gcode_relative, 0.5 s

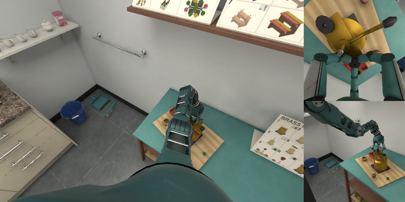R 602 -51 169, 0 0 -100, 3 100 0, 21, tips 0 -17 135, 16 9 135, -18 10 135. Base. Camera 101 27 918, 58 22 -78, 35 -93 0

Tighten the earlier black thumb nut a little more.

G91 G1 X0.5 Y0.2 Z-0.3 A0.0 B0.0 C0.4 S23.3
M100 (thumb) 0.0 -13.6 7.9
M100 (index) 20.0 10.8 15.1
M100 (middle) -19.7 11.3 15.2
